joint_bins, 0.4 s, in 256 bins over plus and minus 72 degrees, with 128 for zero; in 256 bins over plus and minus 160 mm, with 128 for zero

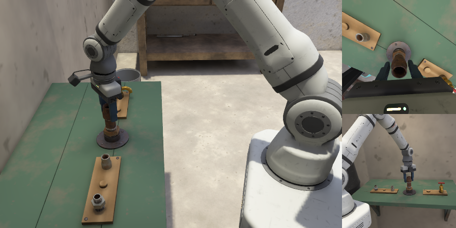R joints 10 39 100 0 41 117, 607 -97 106, 1 -1 -100, 80 -60 1, 51. Torso joints 524. Base. Camera 211 578 647, 22 -78 -58, -96 -28 1

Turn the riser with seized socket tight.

128 128 128 128 128 56 118 128 128 128 128
